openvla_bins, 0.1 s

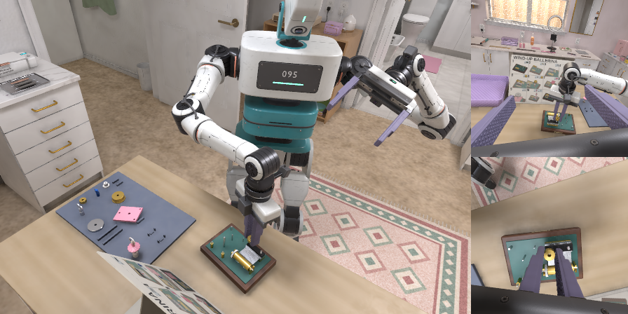R 44 217 820, -5 78 62, 51 55 -66, 20. L 286 -83 722, -69 62 -36, -72 -64 27, 128. Base. Camera 1562, 6 -78 -62

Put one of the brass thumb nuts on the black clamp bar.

128 128 129 128 128 128 28 128 128 128 128 128 128 255 128 128 128
